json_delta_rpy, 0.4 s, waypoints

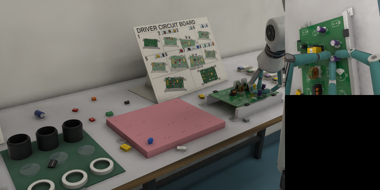R 181 -649 59, 19 -52 -83, -34 76 -55, 11, tips 0 -10 199, 11 6 199, -11 7 199. Base. Camera 47 425 457, 46 -80 -38, -87 -50 0

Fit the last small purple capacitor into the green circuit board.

{"arm": {"position": {"x": 0.0, "y": -0.8, "z": -1.0}, "grip": 0.08, "thumb": {"thumb_x": 0.0, "thumb_y": -1.0, "thumb_z": 0.1}, "index": {"index_x": 1.1, "index_y": 0.6, "index_z": 0.1}, "middle": {"middle_x": -1.2, "middle_y": 0.6, "middle_z": 0.2}}, "base": {"forward": -0.2, "left": 0.0, "turn_left": 0.0}}
